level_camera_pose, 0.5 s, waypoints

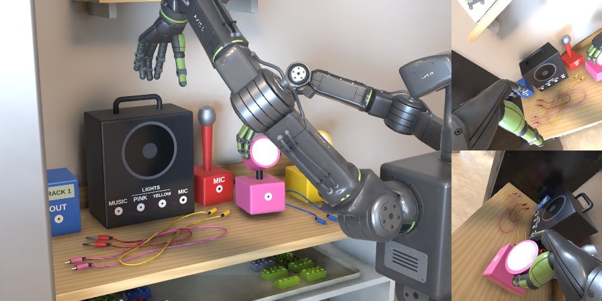R 95 458 1742, 0 100 0, -93 0 -36, 75, tips 17 3 125, 21 92 125, 4 93 125, -12 91 122, -28 88 110. L -122 213 1431, 0 100 0, 57 0 -82, 96, tips 15 12 123, 21 -106 124, 4 -106 125, -13 -107 122, -28 -104 102. Base. Camera 627, 0 25 97, 100 0 0
R524615686500600500407500464075t500500500i500500500m500500500r500500500l500500500 L470553608500600500557500418096t500500500i500500500m500500500r500500500l500500500 B500500500

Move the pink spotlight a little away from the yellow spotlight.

R524613685499600500407500464060t501558484i499466496m500482498r500492500
